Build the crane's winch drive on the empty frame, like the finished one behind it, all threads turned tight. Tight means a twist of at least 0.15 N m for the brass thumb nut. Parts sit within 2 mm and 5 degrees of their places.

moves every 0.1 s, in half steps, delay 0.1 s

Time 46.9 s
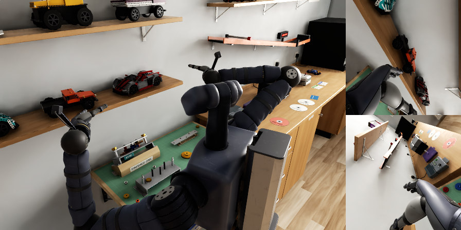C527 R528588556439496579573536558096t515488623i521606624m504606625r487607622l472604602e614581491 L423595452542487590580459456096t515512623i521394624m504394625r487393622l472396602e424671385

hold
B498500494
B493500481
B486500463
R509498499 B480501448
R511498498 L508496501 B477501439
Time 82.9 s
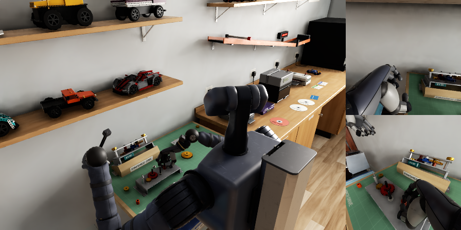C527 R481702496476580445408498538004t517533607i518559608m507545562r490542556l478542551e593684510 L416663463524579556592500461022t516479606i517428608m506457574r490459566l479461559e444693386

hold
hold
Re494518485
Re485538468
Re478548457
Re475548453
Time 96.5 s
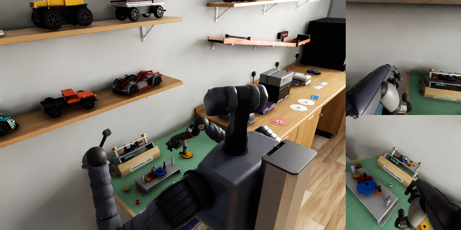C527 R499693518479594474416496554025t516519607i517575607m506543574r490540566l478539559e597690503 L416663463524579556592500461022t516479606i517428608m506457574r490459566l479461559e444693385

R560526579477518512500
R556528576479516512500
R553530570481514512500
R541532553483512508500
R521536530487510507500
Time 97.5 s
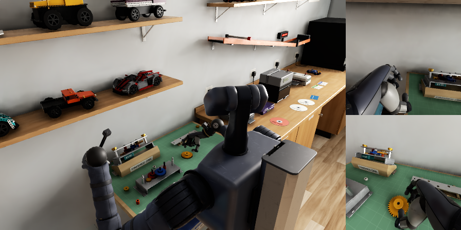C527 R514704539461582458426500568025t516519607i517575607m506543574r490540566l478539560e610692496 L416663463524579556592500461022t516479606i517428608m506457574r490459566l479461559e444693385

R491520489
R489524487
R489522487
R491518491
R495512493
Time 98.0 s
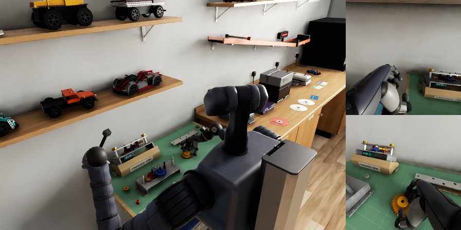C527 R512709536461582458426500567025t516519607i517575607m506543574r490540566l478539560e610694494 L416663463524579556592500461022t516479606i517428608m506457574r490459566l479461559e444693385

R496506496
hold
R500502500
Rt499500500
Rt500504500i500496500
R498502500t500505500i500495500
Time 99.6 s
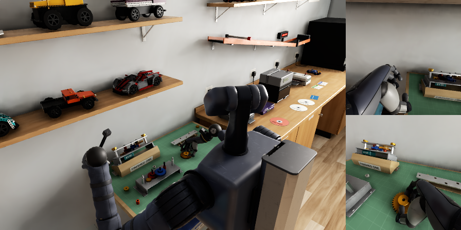C527 R511710535461582458426500567015t518527607i517571608m506543574r490540566l478539560e609694493 L416663463524579556592500461022t516479606i517428608m506457574r490459566l479461559e444693385

R498500498t500502498i501494498m500500497r500500497l501500497
R498492498
R500478500t500503499i501497499m500500497r500500497e493500505
R500454500500498500500t500502500i500499500m500500497r500500497l501500497
R496436498500494500500m500500497l500501498
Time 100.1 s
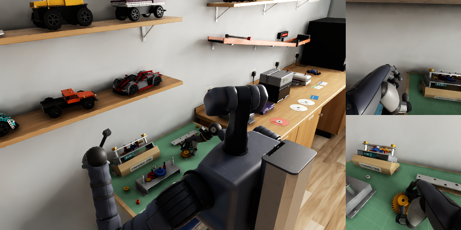C527 R511705535462582458426500567014t517527606i517569607m506543570r490540562l479539556e608694495 L416663463524579556592500461022t516479606i517428608m506457574r490459566l479461559e444693386

R489422489500486500500r500501498
R479418474500478500500
R463432454500474500500
R450452438500474500500
R443472430498474500500
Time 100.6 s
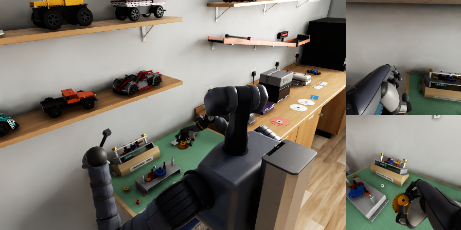C527 R504687525471582452414500551015t517527606i517569607m506543568r490541560l479540555e600688505 L416663463524580556592500461022t516479606i517428608m506457574r490459566l479461559e444693386

R440488425498474500500
R440496423500474500500
R440496425500474502500
R441500427500476502500
R447506432500478500500
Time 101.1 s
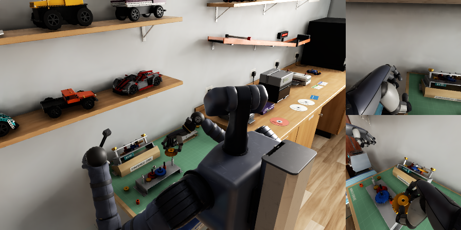C527 R487685504484582446404500529015t517527606i517569607m506543568r490541560l479540555e583690506 L416663463524580556592500461022t516479606i517428608m506457574r490459566l479461559e444693386

R461514450500482500500e455510487
R475518469500488500500
R488514485500494500500
hold
R500500500500500502500
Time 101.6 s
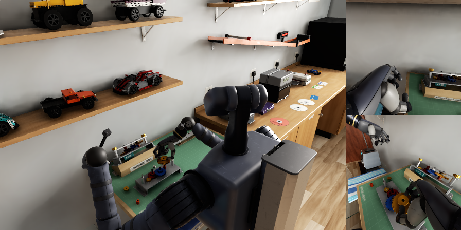C527 R481688496490582444402500519015t517527606i517569607m506543568r490541560l479540555e576691504 L416663463524579556592500461022t516479606i517428608m506457574r490459566l479461559e444693385

hold
R502500500
R504504504492504501500
R505510507486506502500
R504512504490504503500
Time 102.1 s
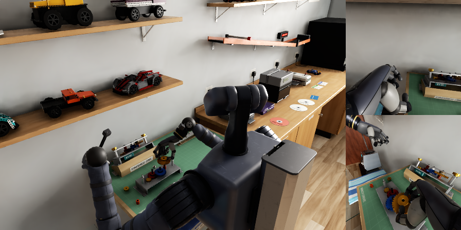C527 R482689497487579440402500521015t517527606i517569607m506543568r490541560l479540555e578693503 L416663463524579556592500461022t516479606i517428608m506457574r490459566l479461559e444693385

R502510500496502502500
R500508500
R500508500
R500508500
R500510500
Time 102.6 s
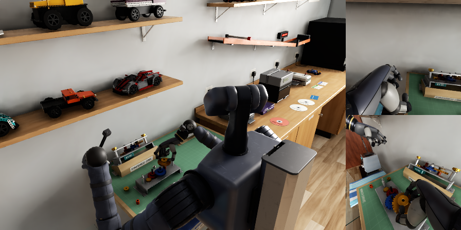C527 R482692497486578439402500522015t517527606i517569607m506543568r490541560l479540555e579694501 L416663463524579556592500461022t516479606i517428608m506457574r490459566l479461559e444693385

R500512500
R500514498
R500512500
R500512500
R500510500
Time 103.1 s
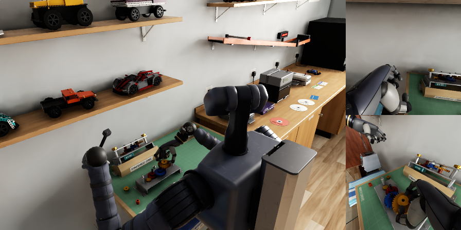C527 R482695497486578439402500522015t517527606i517569607m506543568r490541560l479540555e580695500 L416663463524579556592500461022t516479606i517428608m506457574r490459566l479461559e444693385

R500510500
R500508500
hold
R500502500
hold
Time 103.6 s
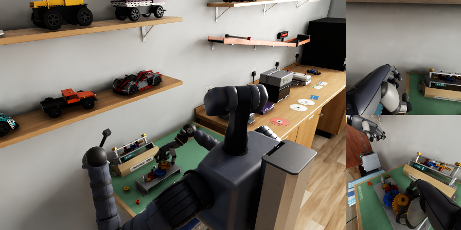C527 R482697497486578439402499522015t517527606i517569607m506543568r490541560l479540555e580695500 L416663463524579556592500461022t516479606i517428608m506457574r490459566l479461559e444693385

hold
hold
hold
hold
hold
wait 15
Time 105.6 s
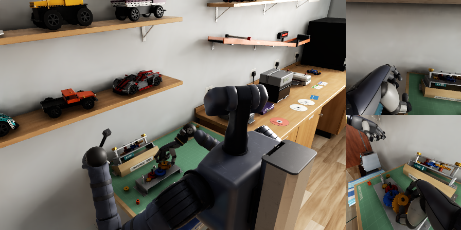C527 R482697497486578439402500522015t518527606i517569607m506543568r490541560l479540555e580695500 L416663463524579556592500461022t516479606i517428608m506457574r490459566l479461559e444693385

Rt501501500
Rt500501500i500499500
R500498500t500499500i500501500
Rt499498500i500503500
Rt499496500i499504500
hold
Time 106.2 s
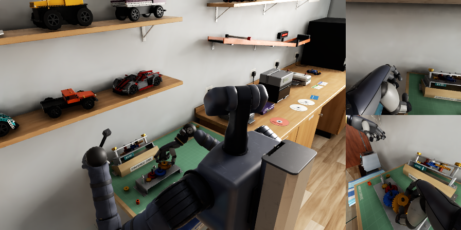C527 R482697497486578439402500522017t517525606i517571607m506543568r490541560l479540555e580695500 L416663463524579556592500461022t516479606i517428608m506457574r490459566l479461559e444693385

Rt500496500i500501500m500500502r500500502l500500502
Rt500497500m500500504r500500504l500499502
R500498498m500500505r500499504l500499503
R500492498r500500502
R498480496t499500500m500500502r500500502l500500502
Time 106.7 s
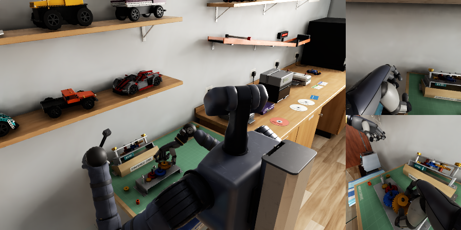C527 R482697497486578439402500522023t517520606i517573607m506543572r491540564l479539557e580695500 L416663463524579556592500461022t516479606i517428608m506457574r490459566l479461559e444693385

R492464483500504498500
R484454466502510496500m500500501l500500502
R475462447507520495500
R471478433509530493500
R467490428509534493500
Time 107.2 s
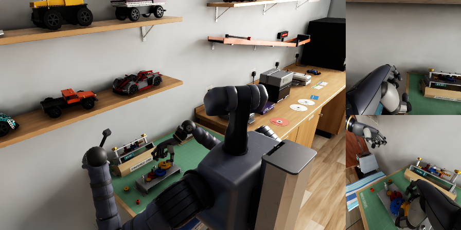C527 R477688488482580443406502533023t516521606i517573607m506543574r491540566l478539560e574695500 L416663463524579556592500461022t516479606i517428608m506457574r490459566l479461559e444693385

R466498426509532493500
R466502426509532493500
R466502426509534493500e439508469
R465506428511534493500e435492485
R465512430511534493500e432478495
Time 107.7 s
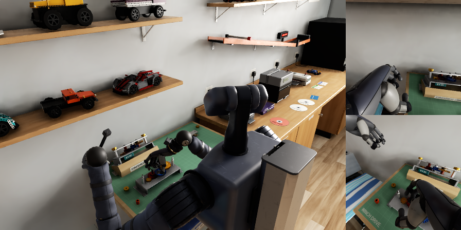C527 R468688468472586458421504561023t516521606i517573607m506543574r491540566l478539560e558697493 L416663463524580556592500461022t516479606i517428608m506457574r490459566l479461559e444693386

R463522434509534493500e430474493
R462534440509534493500e433486473
R465546450509532493500e445502454
R470550461509530495500e457506449
R477546473507526495500e467498470
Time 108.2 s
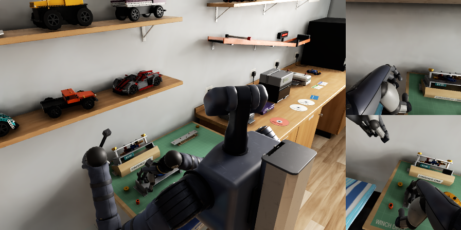C527 R458697452467591476444501583023t516521606i517573607m506543574r491540566l478539560e542694484 L416663463524579556592500461022t516479606i517428608m506457574r490459566l479461559e444693386

R485536486504518496500e475490491
R492520495502508498500e488492499
Re496496500
R500500500500500500500
hold
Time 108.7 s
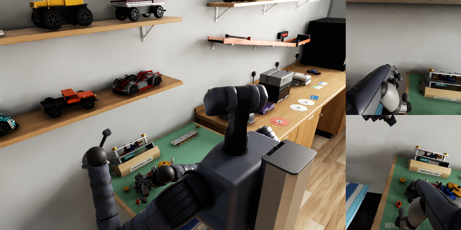C527 R455703450466593483454500589023t516521606i517573607m506543574r491540566l478539560e539693483 L416663463524579556592500461022t516479606i517428608m506457574r490459566l479461559e444693386

R500502500t501505500i500495500
R496512498e497492510
R492524495t500501500i500499500e494484517
R492526495t500502499i500498499m500500498r499500499l501500498e495486513
R492524495t500501500i500499500m500501500r499500500l501500500e497492510
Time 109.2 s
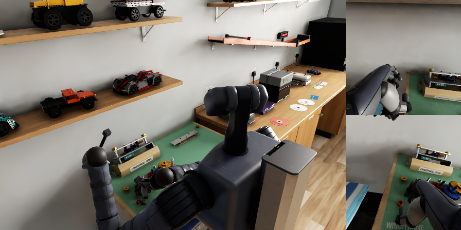C527 R453708449466593483454500589017t517524606i517570607m506543574r490540566l478539560e538690485 L416663463524579556592500461022t516479606i517428608m506457574r490459566l479461559e444693385

R494520497t500499500i500498500e495492508
R496514498t500502499i500496499m500500498r500500498l500501498e495492508
R498506500t500501500i500499500m500500501r500500501l500501500
Rt500504499i500497499m500500499r500500499l500500499
Rt500500501i499502501m500500502r500500502l500500501
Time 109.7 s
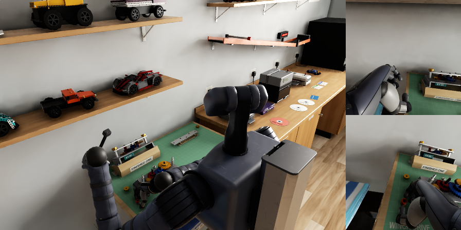C527 R452711449466593483454500589013t517527606i517566607m506544573r490540565l479539559e537689487 L416663463524579556592500461022t516479606i517428608m506457574r490459566l479461559e444693386

Ri500502501
Rt501503501i501496501
Rt501504500i501495500
Rt500505500i500495500
Rt500503500i500495500
Rt500502500i500495500
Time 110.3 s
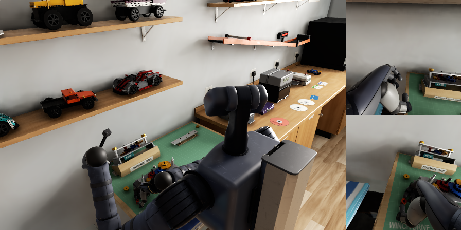C527 R452711449466593483454500589006t517531607i518562608m506544574r490540566l478540559e537689487 L416663463524579556592500461022t516479606i517428608m506457574r490459566l479461559e444693386

Ri500495500
Rt500499500i500499500
Rt500501498i500498498m500500499r500500499
Rt501504497i501496497m500500497r500500497l501500498
Rt501506497i501495497
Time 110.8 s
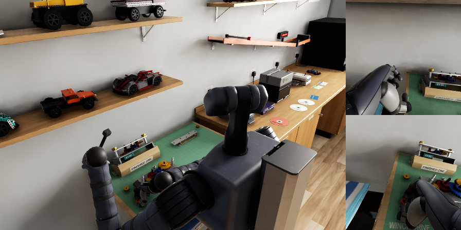C527 R452711449467593483454500589004t518532606i518559607m507544573r490540565l478540559e537689487 L416663463524579556592500461022t516479606i517428608m506457574r490459566l479461559e444693386

R500498500t501504499m500500497r500500497l501500497
R500488500t500505498i501493497m500500497r500500497
R500476500m500500497l501500498
R500454500500496500500m500500497r500500497l500500498e478466522
R502434504500492500500m500500497l500500498e474450535
